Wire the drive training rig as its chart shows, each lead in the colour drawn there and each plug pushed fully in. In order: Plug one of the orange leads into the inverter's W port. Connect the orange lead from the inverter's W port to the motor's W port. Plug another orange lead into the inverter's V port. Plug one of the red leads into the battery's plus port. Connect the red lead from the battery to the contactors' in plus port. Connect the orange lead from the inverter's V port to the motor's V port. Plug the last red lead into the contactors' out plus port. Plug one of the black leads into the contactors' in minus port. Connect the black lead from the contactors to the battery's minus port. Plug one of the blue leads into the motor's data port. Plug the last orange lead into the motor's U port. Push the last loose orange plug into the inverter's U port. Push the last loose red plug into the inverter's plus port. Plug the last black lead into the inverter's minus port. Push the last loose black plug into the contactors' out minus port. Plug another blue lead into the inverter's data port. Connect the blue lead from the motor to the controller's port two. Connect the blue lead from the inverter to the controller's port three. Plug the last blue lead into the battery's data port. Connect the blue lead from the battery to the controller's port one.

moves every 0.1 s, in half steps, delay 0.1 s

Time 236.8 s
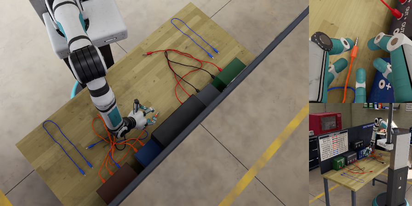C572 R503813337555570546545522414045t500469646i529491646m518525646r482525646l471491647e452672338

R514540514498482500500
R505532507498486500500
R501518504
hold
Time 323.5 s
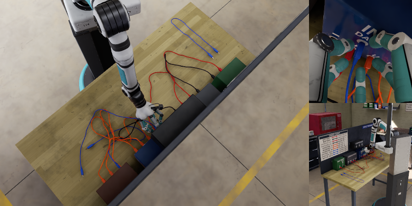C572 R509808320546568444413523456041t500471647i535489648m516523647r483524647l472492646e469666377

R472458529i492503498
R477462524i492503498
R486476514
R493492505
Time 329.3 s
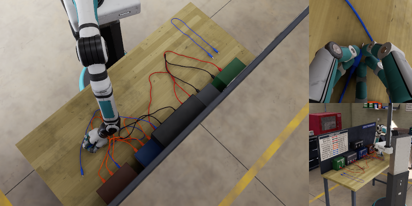C572 R422832298441575469476521595015t500485647i515495647m509512647r491516648l483493648e450695363

Rt500509495i487504493m492488492r509485492l516507492
Rt500515489i478507484m486481483r516476483l526511483
Rt500516489i478508483m486481482r514476482l525512482
Rt500513491m488483485
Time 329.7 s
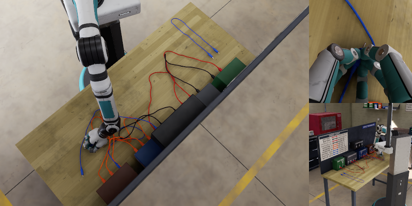C572 R422832298441575469476521595005t500490644i509496644m504506644r495513645l488492645e450695363

Rt500516488i476508480m486480480r514474478l527514478
hold
Rt500516489
hold
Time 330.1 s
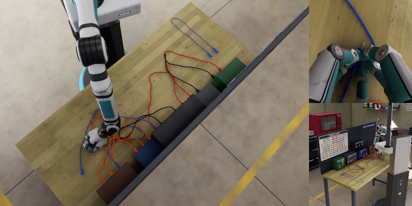C572 R422832298441575469476521595003t500492643i509497643m504506643r496512645l489492645e450695363

hold
R498486502500498500500
R496474501500494500500t500515489
R489462496500492500500
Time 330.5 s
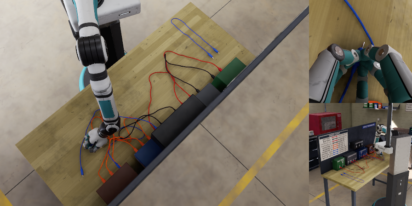C572 R422831297441574468474521594002t500492643i509497643m504505643r496512645l489492645e450694363

R481456493500490500500
R469446485500486500500
R458438476500482500500
R445432470498480500500
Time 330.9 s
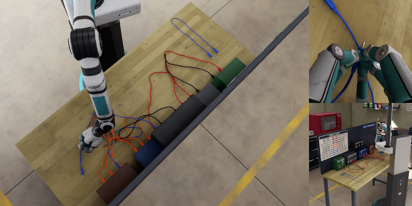C572 R417820294445574462465521592002t500492643i509497643m504505643r496512645l489492645e446684364

R438432465498476500500
R436430466500474500500
R439428471500472500500
R450424480498470500500
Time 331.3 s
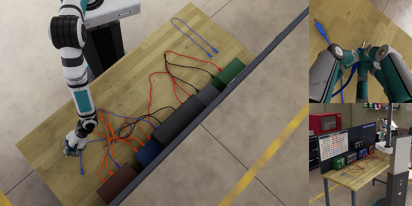C572 R404805286453574452449521583002t500492643i509497644m504505643r496512645l489492645e435672366

R462420488498468500500
R480416499498468500500
R496416511498468500500
R511420520498470502500
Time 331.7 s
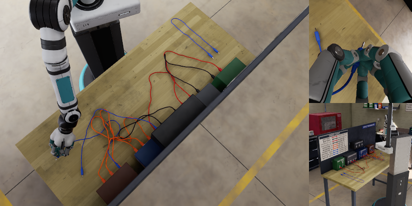C572 R398788284466573441430522568002t500492643i509497644m504505643r496512645l489492645e425657373

R523422529500470502500
R536428535500470500500
R545432539498470500500
R554438544498472500500
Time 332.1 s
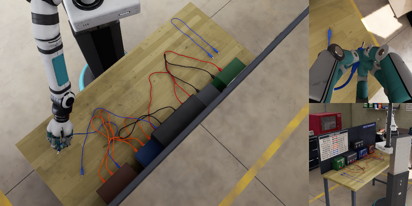C572 R404771290479573435416521550002t500492643i509497644m504505643r496512645l489492645e424641385

R562444545500472500500
R568452546500472500500
R575458549500474498500
R581466550500474498500
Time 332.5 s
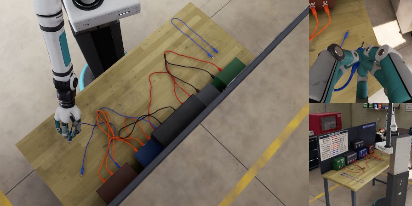C572 R419760300493572431408521532002t500492643i509497644m504505643r496512645l489492645e427630397

R585474549500474500500
R586482547500476500500
R588488547498478498500
R590492546498478498500
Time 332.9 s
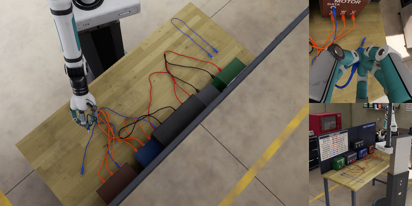C572 R438755311506572431403521514002t500492643i509497644m504505643r496512645l489492645e432623407

R590498546500478500500
R590504544500478500500
R592508542500480498500
R591508540500480498500
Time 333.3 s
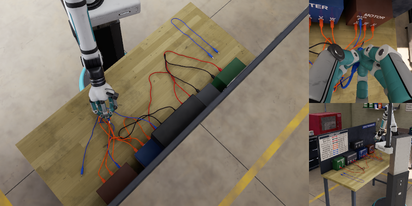C572 R459755320517571432402521498002t500492643i509497644m504505643r496512645l489492645e438621411

R591512540500480498500
R591516538500480498500
R590518534500480500500
R592522532500480500500
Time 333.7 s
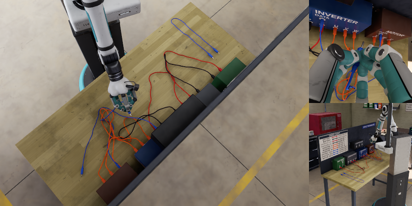C572 R480758329527571435404522484002t500492643i509497644m504505643r496512645l489492645e446622412

R592522528500482498500
R591526524500480498500
R590528520500480498500
R581528512500482498500
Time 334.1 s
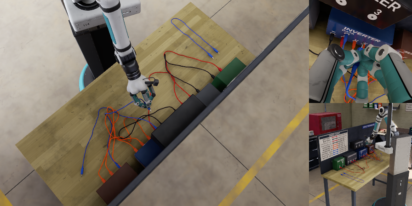C572 R502764334536571439407522470002t500492643i509497644m504505643r496512645l489492645e456626409

R569526501500484498500
R549520492500486498500
R532514487500488500500
R515506492
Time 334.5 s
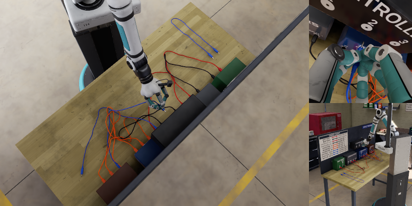C572 R516770334543571444411522460002t500492643i509497644m504505643r496512645l489492645e464632404

hold
hold
hold
hold
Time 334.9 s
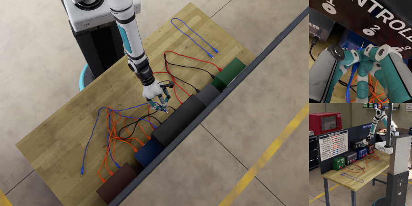C572 R517771333544571445412522458002t500492643i509497644m504505643r496512645l489492645e465634403

hold
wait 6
R505500491500502498500
R511500482500504498500
R512500484
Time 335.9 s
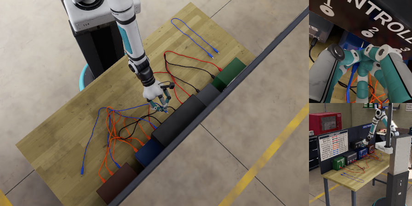C572 R518771332544570444412522459002t500492643i509497644m504505643r496512645l489492645e466634402

R509500491
R503498495
R503496495
R503496493
